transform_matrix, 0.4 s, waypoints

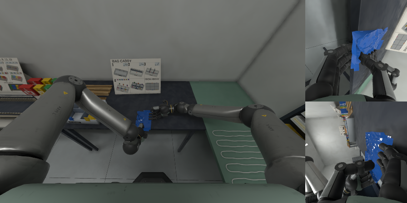R 558 27 833, 1 98 -21, 0 -21 -98, 19, tips 0 27 111, 23 64 147, 0 64 147, -23 64 147. L 453 68 769, 70 -14 -70, 71 -1 71, 1, tips 0 11 145, 23 -11 146, 0 -8 146, -23 -10 147. Base. Head 0 49. Camera 132 -1 1431, 66 0 -75, 0 -100 0
right matrix: 1.000 -0.003 0.012 0.558 -0.013 -0.210 0.978 0.027 -0.001 -0.978 -0.210 0.833; gripper: 0.019; thumb: 0.000 0.027 0.111; index: 0.023 0.064 0.147; middle: 0.000 0.064 0.147; ring: -0.023 0.064 0.147
left matrix: 0.103 0.706 0.700 0.453 0.990 -0.006 -0.139 0.068 -0.094 0.708 -0.700 0.769; gripper: 0.001; thumb: 0.000 0.011 0.145; index: 0.023 -0.011 0.146; middle: 0.000 -0.008 0.146; ring: -0.023 -0.010 0.147
base: 0.000 0.000 0.000
head: 0.000 0.852

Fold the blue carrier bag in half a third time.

right matrix: 1.000 -0.006 0.011 0.560 -0.012 -0.209 0.978 0.027 -0.004 -0.978 -0.209 0.841; gripper: 0.021; index: 0.023 0.066 0.147; middle: 0.000 0.065 0.146; ring: -0.023 0.066 0.147
left matrix: 0.104 0.703 0.704 0.455 0.990 -0.007 -0.139 0.068 -0.093 0.711 -0.697 0.770; gripper: 0.000; thumb: 0.000 0.010 0.145; index: 0.023 -0.007 0.146; middle: 0.000 -0.003 0.144
